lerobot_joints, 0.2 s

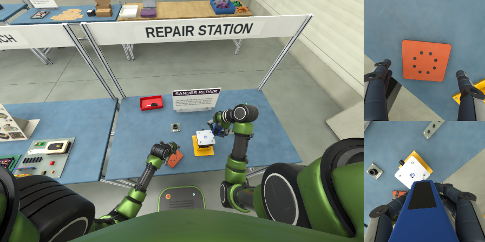R joints 11 -2 133 37 -108 135, 423 -226 293, -1 -1 -100, -60 -80 1, 35, tips 0 -27 144, 12 25 146, -12 25 146. L joints -27 -16 106 14 -52 158, 378 45 62, 0 0 -100, 72 -70 0, 126, tips 0 75 146, 12 -74 147, -12 -74 147. Torso joints 813. Base. Head -4 58. Camera 101 -5 944, 53 -4 -85, -7 -100 0
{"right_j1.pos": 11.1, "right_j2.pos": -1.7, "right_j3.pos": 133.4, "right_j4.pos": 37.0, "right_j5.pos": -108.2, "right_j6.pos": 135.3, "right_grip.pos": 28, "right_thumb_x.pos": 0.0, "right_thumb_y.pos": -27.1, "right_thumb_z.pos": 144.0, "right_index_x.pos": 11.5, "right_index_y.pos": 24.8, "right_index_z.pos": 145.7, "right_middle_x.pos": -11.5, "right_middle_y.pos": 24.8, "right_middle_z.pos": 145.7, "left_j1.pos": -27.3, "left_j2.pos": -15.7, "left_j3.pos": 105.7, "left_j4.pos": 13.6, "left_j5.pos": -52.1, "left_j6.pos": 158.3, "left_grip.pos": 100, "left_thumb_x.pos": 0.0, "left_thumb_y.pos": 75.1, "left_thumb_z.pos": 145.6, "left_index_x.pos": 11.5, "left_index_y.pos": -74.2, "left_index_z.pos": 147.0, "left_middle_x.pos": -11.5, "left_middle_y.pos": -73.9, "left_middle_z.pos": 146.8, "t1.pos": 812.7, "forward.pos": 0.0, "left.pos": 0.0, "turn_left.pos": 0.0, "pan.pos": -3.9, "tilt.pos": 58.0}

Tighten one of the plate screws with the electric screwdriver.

{"right_j1.pos": 11.2, "right_j2.pos": -1.6, "right_j3.pos": 133.3, "right_j4.pos": 37.0, "right_j5.pos": -108.2, "right_j6.pos": 135.2, "right_grip.pos": 16, "right_thumb_x.pos": 0.0, "right_thumb_y.pos": 15.1, "right_thumb_z.pos": 121.0, "right_index_x.pos": 11.5, "right_index_y.pos": -7.5, "right_index_z.pos": 132.1, "right_middle_x.pos": -11.5, "right_middle_y.pos": -6.5, "right_middle_z.pos": 132.5, "left_j1.pos": -27.3, "left_j2.pos": -15.6, "left_j3.pos": 105.5, "left_j4.pos": 13.6, "left_j5.pos": -52.0, "left_j6.pos": 158.3, "left_grip.pos": 100, "left_thumb_x.pos": 0.0, "left_thumb_y.pos": 75.2, "left_thumb_z.pos": 145.6, "left_index_x.pos": 11.5, "left_index_y.pos": -74.1, "left_index_z.pos": 147.1, "left_middle_x.pos": -11.5, "left_middle_y.pos": -73.8, "left_middle_z.pos": 146.9, "t1.pos": 812.8, "forward.pos": 0.0, "left.pos": 0.0, "turn_left.pos": 0.0, "pan.pos": -4.0, "tilt.pos": 58.1}
